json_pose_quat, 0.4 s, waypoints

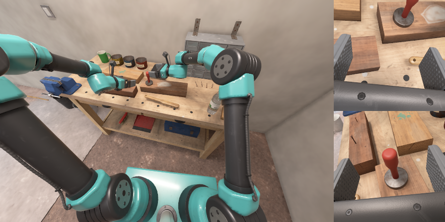R 719 168 1061, 29 94 -19, 96 -30 -1, 94. L 601 324 1049, 82 -33 -47, -36 -93 2, 94. Camera 44 8 1494, 61 7 -79, 11 -99 0
{"right": {"position": [0.719, 0.168, 1.061], "rotation": [0.382, -0.622, -0.454, -0.511], "gripper": 0.094}, "left": {"position": [0.601, 0.324, 1.049], "rotation": [0.104, 0.844, -0.152, 0.503], "gripper": 0.094}}

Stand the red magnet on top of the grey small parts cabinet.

{"right": {"position": [0.732, 0.227, 1.015], "gripper": 0.062}}
